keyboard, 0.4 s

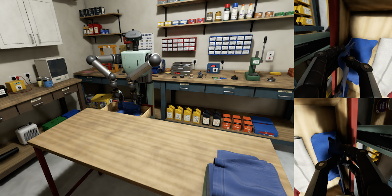R -318 641 1535, 16 93 34, 37 -38 85, 0, tips 0 -5 144, 23 -2 144, 0 11 148, -23 -3 144. L -130 638 1450, 16 93 34, -39 38 -84, 0, tips 0 5 142, 23 -3 143, 0 -12 147, -23 -5 144. Base. Camera 1463, -2 37 93, 100 5 0

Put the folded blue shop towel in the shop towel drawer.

R> a6 f27 s16 k1 j1 L> a7 f26 s16
